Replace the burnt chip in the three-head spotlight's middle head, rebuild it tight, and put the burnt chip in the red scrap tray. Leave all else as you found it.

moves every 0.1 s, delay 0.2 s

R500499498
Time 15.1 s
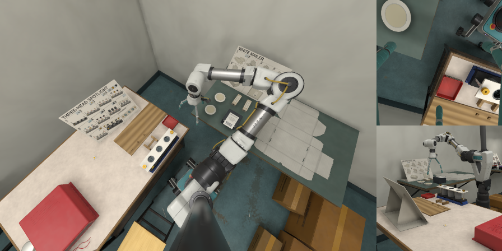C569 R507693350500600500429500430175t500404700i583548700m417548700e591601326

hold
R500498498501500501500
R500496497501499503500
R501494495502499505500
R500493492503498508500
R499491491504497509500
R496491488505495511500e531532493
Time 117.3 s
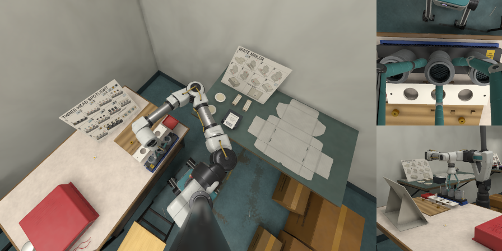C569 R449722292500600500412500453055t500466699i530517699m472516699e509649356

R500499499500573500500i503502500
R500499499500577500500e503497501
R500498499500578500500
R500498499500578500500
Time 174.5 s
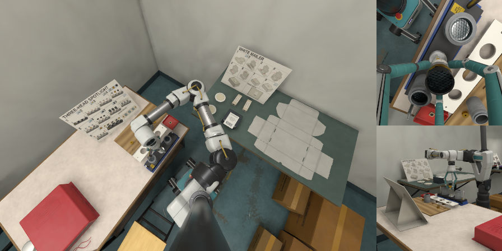C569 R449721292499600500419500559037t500475698i521513699m478513699e509649356

hold
hold
hold
R500499499
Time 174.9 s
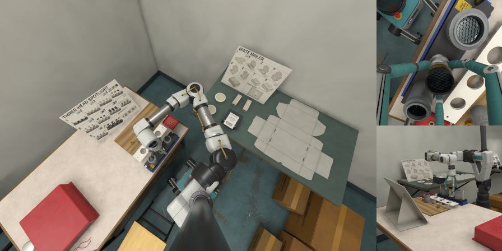C569 R449726291500600500419500558037t500475698i521513699m478513699e508651356

Rt500517495i476487491m524486491
R500501498t500524492i468483486m532482486
R500503497i467482486m533481486
R501505496t500524492
R501506496i467481486
R501506497
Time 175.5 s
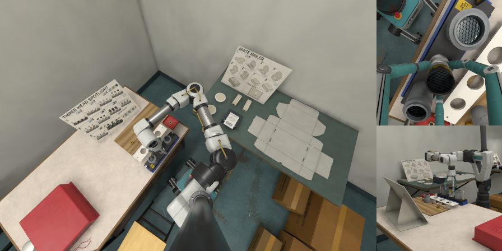C569 R449727291500600500418500558036t500476698i520513699m479513699e508652356

R501507498
R500507499
R500507499
R500506499
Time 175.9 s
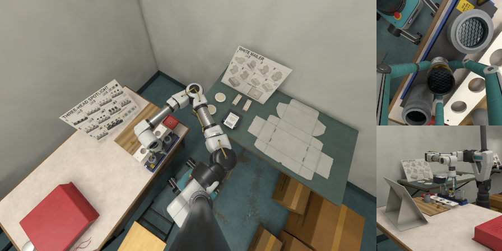C569 R449729291500600500418500558036t500476698i520513699m479513699e508653356

R500507498
R500508499
R500509499
R500511499
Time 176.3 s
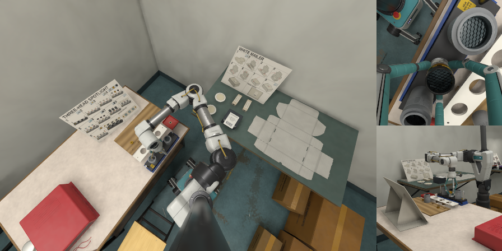C569 R449731291500600500419500558036t500476698i521513698m479513698e508654356

R500512499
R500514499t500525492i469481487m532481487
R500499499500500500500
hold
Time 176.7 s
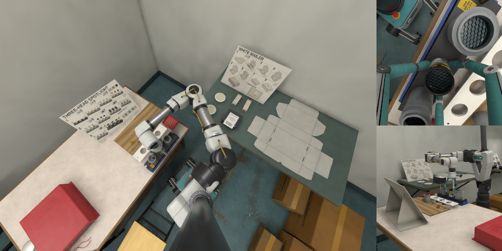C569 R449732291500600501419499558035t500476698i520513698m479512697e507655357

hold
hold
hold
hold
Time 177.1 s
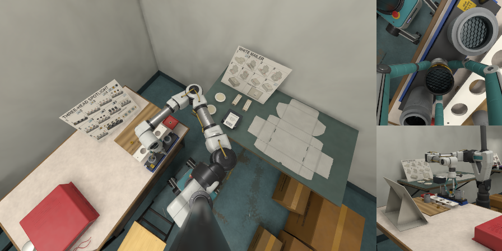C569 R449731291500600501419499558036t500476698i520512698m479512697e508654356

R500502499t500528490i465480484m535480485
R500504499t500530489i463478483m538478484
R500506499m538478483
R500507499
R500509499
R500510499
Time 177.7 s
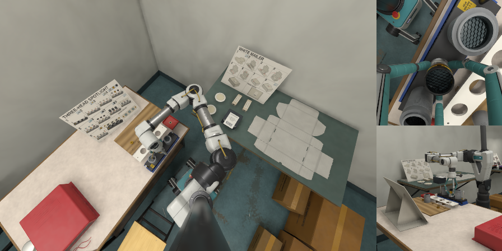C569 R449731291499600501419499558035t500476698i520513698m479512697e508654357

R500512499
R500514499
R500515499499500499500
R500517499
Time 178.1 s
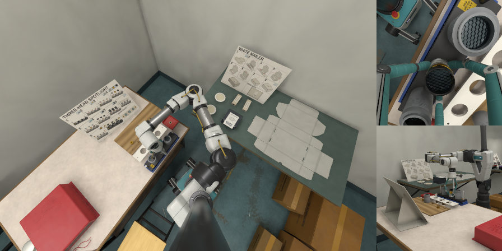C569 R449732291499600501419499558035t500476698i520512698m479512697e507655357

R499499499500500500500
R500499499
R500499499499500500500
hold
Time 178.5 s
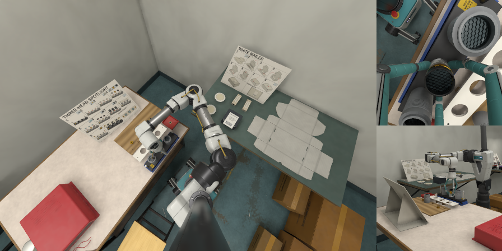C569 R448732291499600501419499558035t500476697i520512698m479512696e507655357

hold
hold
R500500499500500499500t500529490i464478484m537479485
R500498499t500527491i466480485m535480486
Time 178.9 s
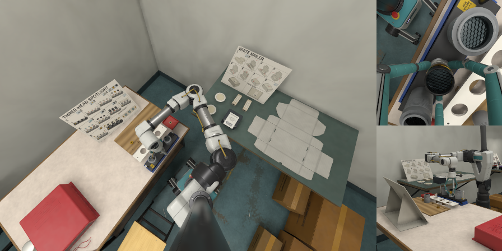C569 R449731291499600500419499558035t500476697i520512698m479512697e508655356

R500496499t500525492i468480486m533481487
R500495499t500524493i469481487m532481488
R500494501i470482487m531482488
R499495502t500523493i470482488m531482488
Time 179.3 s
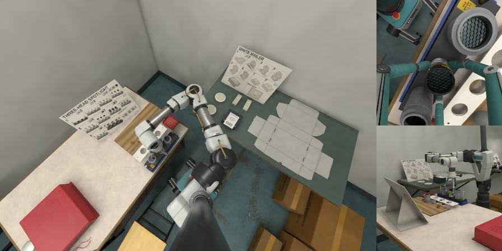C569 R449731291500600500419500558035t500476697i520512698m479513697e508654356

hold
Ri471482488m530482488
hold
hold
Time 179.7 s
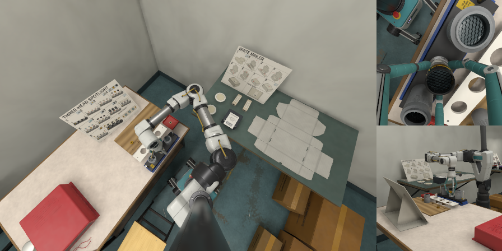C569 R449730291500600500419500558036t500476698i521512698m479513698e509654356

R500500499t500526491i466480485m534479485
R500502499t500527491i465480484m535479484
R500504499
R500505499
R500506499
R500506499
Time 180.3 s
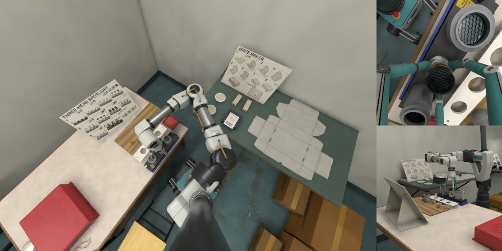C569 R449731292500600500419500558035t500476698i521513698m479512698e509654356

R500507499
R500508499500500500500
R500509499
R500511499
